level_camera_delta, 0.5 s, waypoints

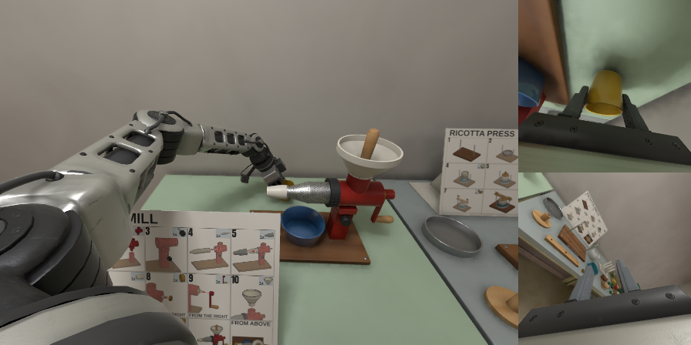R 614 239 -192, 38 4 92, 25 -97 -6, 41. L 95 453 569, 57 82 3, -5 0 100, 57. Base. Head 42 34. Camera 498, 0 56 83, 100 0 0

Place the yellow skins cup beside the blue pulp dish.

R500500499 L462473435500541500497 B500500500 E500500
